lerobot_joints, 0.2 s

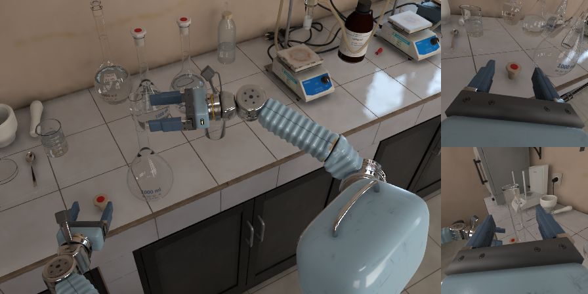R joints -22 22 14 66 45 38 117, 553 112 285, 39 92 -5, 92 -39 0, 80. L joints 5 -10 -15 112 65 41 80, 524 314 75, 85 -46 -26, -47 -88 0, 73. Torso joints 238. Camera -173 334 939, 61 -33 -72, -48 -88 0
{"right_j1.pos": -22.4, "right_j2.pos": 21.7, "right_j3.pos": 13.7, "right_j4.pos": 66.2, "right_j5.pos": 44.7, "right_j6.pos": 38.1, "right_j7.pos": 116.9, "right_grip.pos": 85, "left_j1.pos": 5.2, "left_j2.pos": -10.2, "left_j3.pos": -14.6, "left_j4.pos": 111.9, "left_j5.pos": 65.1, "left_j6.pos": 40.5, "left_j7.pos": 80.0, "left_grip.pos": 77, "t1.pos": 238.1}

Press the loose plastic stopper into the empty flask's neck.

{"right_j1.pos": -24.3, "right_j2.pos": 24.5, "right_j3.pos": 13.3, "right_j4.pos": 64.4, "right_j5.pos": 43.6, "right_j6.pos": 35.9, "right_j7.pos": 117.4, "right_grip.pos": 64, "left_j1.pos": 3.2, "left_j2.pos": -6.9, "left_j3.pos": -16.0, "left_j4.pos": 114.1, "left_j5.pos": 76.4, "left_j6.pos": 39.2, "left_j7.pos": 68.8, "left_grip.pos": 72, "t1.pos": 238.1}
